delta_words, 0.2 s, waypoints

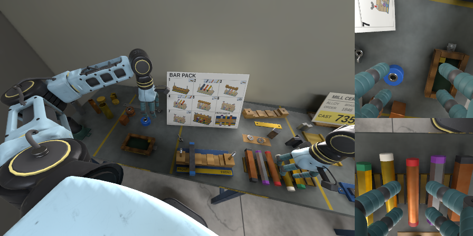R 424 474 142, 0 100 0, -98 0 19, 28, tips 19 -23 131, 19 22 131, -19 22 131, -19 -22 131. L -120 398 388, 0 100 0, -6 0 -100, 57, tips 19 37 131, 19 -36 131, -19 -37 131, -19 37 131. Base. Head 29 50. Camera 579, 0 76 65, 100 0 0

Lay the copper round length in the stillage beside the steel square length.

R right 4 down 12 near 2 tipaway 0 close 1t500500500i500500500m500500500r500501500 L right 0 open 1i500499500m500499500r500501500 B500500500
